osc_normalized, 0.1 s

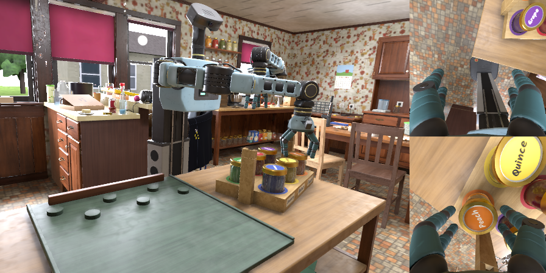R 572 -64 116, 0 0 -100, -85 -53 0, 75, tips 18 -46 131, 19 46 131, -19 46 131, -19 -46 131. L 320 103 258, 0 0 -100, 0 -100 0, 112, tips 19 66 131, 19 -66 131, -19 -66 131, -19 66 131. Base. Camera 835 -1031 340, -56 81 -19, 81 58 5

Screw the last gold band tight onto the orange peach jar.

[0.000, 0.000, 0.000, 0.000, 0.000, 0.000, -0.35, 0.000, 0.000, 0.000, 0.000, 0.000, 0.000, 0.000, 0.000, 0.000, 0.000, 0.000, 0.000, 0.000, 0.000, 0.000, 0.000, 0.000, 0.000, -1.00, 0.000, 0.000, 0.000, 0.000, 0.000, 0.000, 0.000, 0.000, 0.000, 0.000, 0.000, 0.000, 0.000, 0.000, 0.000]
